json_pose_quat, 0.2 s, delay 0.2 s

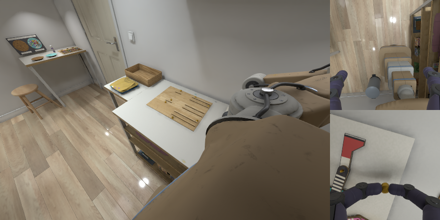R 43 -564 48, 0 0 -100, 96 28 0, 8, tips 0 -12 129, 0 13 130. L 383 143 410, 0 0 -100, 0 -100 0, 126, tips 0 75 146, 0 -74 147. Base. Head -50 45. Camera 70 -65 584, 45 -54 -71, -77 -64 0
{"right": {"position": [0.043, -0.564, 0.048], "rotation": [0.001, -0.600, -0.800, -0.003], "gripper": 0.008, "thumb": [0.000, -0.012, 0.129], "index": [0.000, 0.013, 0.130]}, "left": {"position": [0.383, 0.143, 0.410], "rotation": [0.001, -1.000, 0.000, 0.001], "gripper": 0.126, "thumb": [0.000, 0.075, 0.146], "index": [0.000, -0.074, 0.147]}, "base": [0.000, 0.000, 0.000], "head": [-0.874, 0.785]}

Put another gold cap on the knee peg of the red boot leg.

{"right": {"position": [-0.034, -0.572, 0.041], "rotation": [0.000, -0.596, -0.803, -0.002], "gripper": 0.000, "thumb": [0.000, 0.000, 0.121], "index": [0.000, -0.006, 0.117]}, "head": [-0.871, 0.785]}
